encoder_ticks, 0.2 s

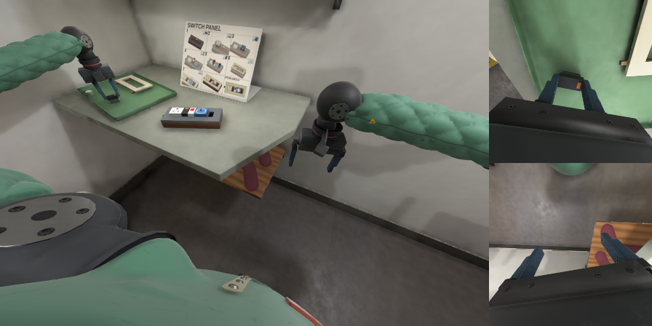R joints 85 34 -81 130 -89 97 -96, 531 -13 806, -2 -1 -100, -21 98 0, 110. L joints 58 95 -54 83 92 -94 -132, 557 921 839, 0 0 -100, 86 -51 0, 44. Torso joints 440. Base. Camera 130 38 1198, 61 27 -74, 41 -91 0
3018,2432,1121,3523,1039,3153,951,110,2704,3126,1436,2988,3095,980,546,44,440,0,0,2048

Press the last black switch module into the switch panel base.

3018,2432,1121,3523,1039,3153,950,110,2716,3122,1460,2985,3087,945,547,34,440,0,0,2048
